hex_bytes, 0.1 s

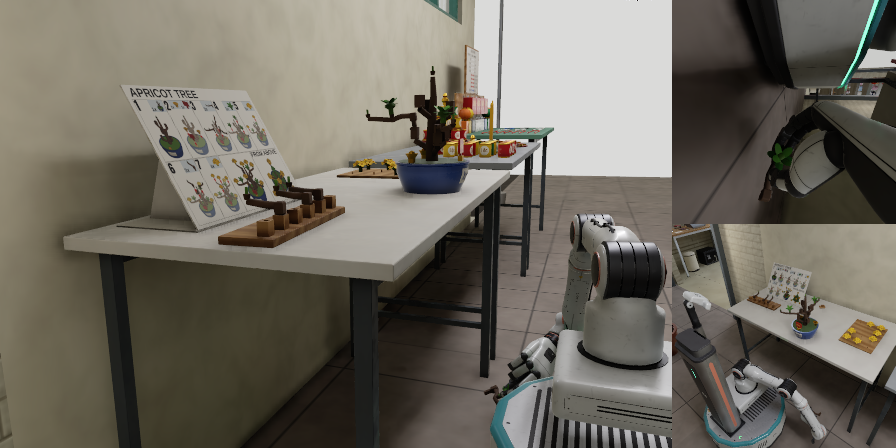R 504 841 1609, -74 65 18, -28 -6 -96, 44, tips 22 33 176, 34 99 178, 9 98 178, -15 61 79, -31 59 72. Base. Camera 945, 0 19 98, 100 2 0

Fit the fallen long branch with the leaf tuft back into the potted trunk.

7B78077C1800800800C86800800800800800800800800800800800800800800800800800800
